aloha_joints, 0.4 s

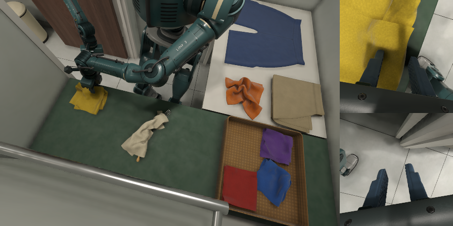R joints 25 86 -89 124 13 -35 34, 239 -355 737, 31 7 -95, 69 -70 17, 29. L joints 62 -19 -95 60 59 -70 12, 384 -221 806, 12 -18 -98, -95 -31 -6, 39. Torso joints 421. Base. Camera 575 290 1530, -33 -13 -93, -48 88 5
[1.087, -0.339, -1.655, 1.051, 1.025, -1.225, 0.205, 0.36, 0.430, 1.502, -1.555, 2.163, 0.234, -0.607, 0.592, 0.26, 0.421, 0.000, 0.000, 0.000]

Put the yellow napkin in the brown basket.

[1.075, -0.342, -1.661, 1.035, 1.019, -1.212, 0.198, 0.36, 0.430, 1.502, -1.555, 2.163, 0.234, -0.607, 0.592, 0.26, 0.421, 0.000, 0.000, 0.000]
